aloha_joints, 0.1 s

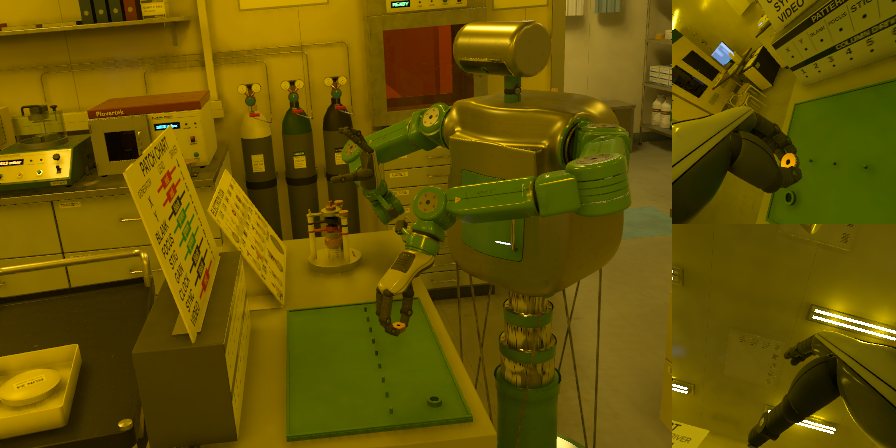R joints 41 70 -82 138 -106 -93 112, 376 -251 347, 93 0 36, -36 0 93, 96, tips 15 -12 123, 21 106 124, 4 106 125. L joints 100 41 -103 102 53 -71 84, 569 200 134, 0 -1 -100, -97 -22 0, 16, tips 15 -30 124, 24 -59 126, 7 -62 125. Torso joints 333. Base. Camera 1235 1097 702, -50 -81 -31, -84 54 -8
[1.747, 0.712, -1.803, 1.780, 0.928, -1.241, 1.463, 0.17, 0.015, -0.030, 0.124, 0.024, -0.059, 0.126, 0.007, -0.062, 0.125, 0.715, 1.219, -1.426, 2.413, -1.844, -1.627, 1.951, 1.00, 0.015, -0.012, 0.123, 0.021, 0.106, 0.124, 0.004, 0.106, 0.125, 0.333, 0.000, 0.000, 0.000]

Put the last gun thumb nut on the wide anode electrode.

[1.806, 0.661, -1.753, 1.752, 1.007, -1.417, 1.557, 0.01, 0.016, -0.041, 0.121, 0.023, -0.053, 0.124, 0.006, -0.057, 0.123, 0.715, 1.220, -1.426, 2.413, -1.843, -1.627, 1.951, 1.00, 0.015, -0.012, 0.123, 0.021, 0.106, 0.124, 0.004, 0.106, 0.125, 0.332, 0.000, 0.000, 0.000]
